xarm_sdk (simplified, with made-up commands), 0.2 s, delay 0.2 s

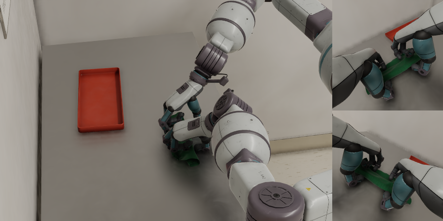R 629 -240 3, 0 23 -97, 98 18 5, 28, tips 24 25 134, 25 92 135, 9 54 93. L 628 -152 0, 0 -22 -97, -99 16 -4, 28, tips 24 -25 133, 25 -92 135, 9 -54 93. Base. Camera 873 1093 1135, -11 -78 -61, -99 15 -1
right.set_servo_cartesian([629.0, -239.5, 2.8, 177.3, -12.8, 100.9])
right.set_gripper_position(200)
right.move_thumb(23.8, 24.5, 133.5)
right.move_index(24.7, 91.8, 135.3)
right.move_middle(8.8, 53.9, 92.9)
left.set_servo_cartesian([627.9, -152.2, 0.0, -177.8, -12.7, -99.5])
left.set_gripper_position(198)
left.move_thumb(24.0, -25.1, 133.2)
left.move_index(24.9, -91.8, 135.4)
left.move_middle(8.6, -54.4, 92.5)
base.move(0.0, 0.0, 0.0)

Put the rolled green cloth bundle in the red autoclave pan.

right.set_servo_cartesian([629.3, -237.9, -5.6, 177.3, -12.8, 100.9])
right.set_gripper_position(201)
right.move_thumb(23.9, 24.3, 133.5)
right.move_index(24.7, 91.9, 135.3)
right.move_middle(8.8, 54.0, 93.1)
left.set_servo_cartesian([626.7, -153.1, -6.0, -177.7, -12.8, -99.5])
left.move_index(24.9, -91.9, 135.3)
left.move_middle(8.6, -54.5, 92.1)
